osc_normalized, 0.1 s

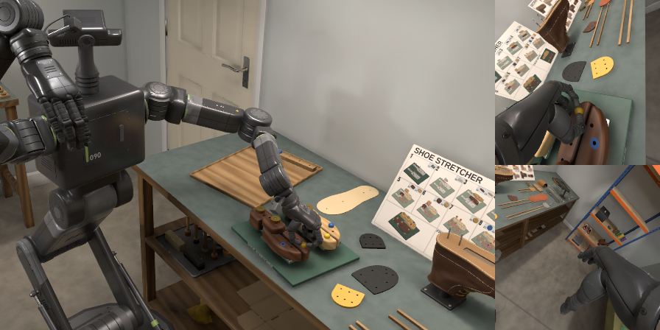R 423 -305 578, 0 0 -100, 100 0 0, 96, tips 15 -12 123, 21 106 124, 4 106 125, -13 107 122, -28 104 102. L 576 319 75, 0 0 -100, -85 -52 0, 5, tips 19 -32 107, 22 -59 108, 7 -45 63, -10 -43 56, -22 -42 51. Base. Camera 1285 -775 1022, -58 67 -47, 73 68 6

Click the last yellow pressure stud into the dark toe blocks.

[0.000, 0.000, 0.000, 0.000, 0.000, 0.000, -1.00, 0.000, 0.000, 0.000, 0.000, 0.000, 0.000, 0.000, 0.000, 0.000, 0.000, 0.000, 0.000, 0.000, 0.000, 0.000, 0.000, 0.000, 0.000, 0.000, 0.000, 0.000, 1.00, 0.000, 0.000, 0.000, 0.000, 0.000, 0.000, 0.000, 0.000, 0.000, 0.000, 0.000, 0.000, 0.000, 0.000, 0.000, 0.000, 0.000, 0.000]
